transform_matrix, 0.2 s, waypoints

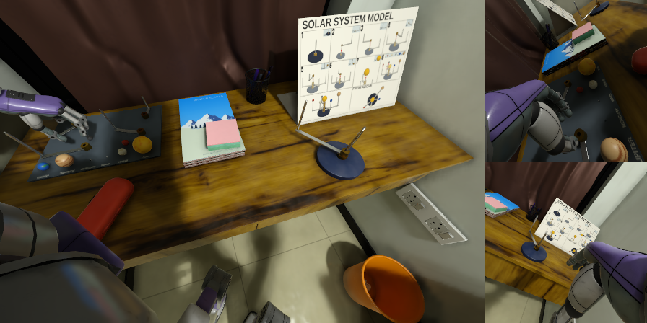R 400 -337 200, 21 15 -97, 79 56 26, 96, tips 15 -12 123, 21 106 124, 4 106 125, -13 107 122. L 232 631 69, 0 0 -100, -88 47 0, 34, tips 15 -22 124, 23 -71 126, 7 -71 125, -10 -40 66. Base. Head 30 55. Camera 182 36 417, 50 29 -82, 50 -87 0
right matrix: -0.575 0.790 0.213 0.400 0.818 0.555 0.149 -0.337 -0.001 0.260 -0.966 0.200; gripper: 0.096; thumb: 0.015 -0.012 0.123; index: 0.021 0.106 0.124; middle: 0.004 0.106 0.125; ring: -0.013 0.107 0.122
left matrix: -0.468 -0.884 0.001 0.232 -0.884 0.468 0.004 0.631 -0.004 0.001 -1.000 0.069; gripper: 0.034; thumb: 0.015 -0.022 0.124; index: 0.023 -0.071 0.126; middle: 0.007 -0.071 0.125; ring: -0.010 -0.040 0.066
base: 0.000 0.000 0.000
head: 0.524 0.959

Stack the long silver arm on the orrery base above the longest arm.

right matrix: -0.575 0.790 0.213 0.400 0.818 0.555 0.149 -0.336 -0.001 0.260 -0.966 0.201
left matrix: -0.470 -0.883 -0.003 0.232 -0.883 0.470 0.002 0.631 0.000 0.003 -1.000 0.059; middle: 0.006 -0.071 0.125; ring: -0.010 -0.040 0.065
head: 0.517 0.959
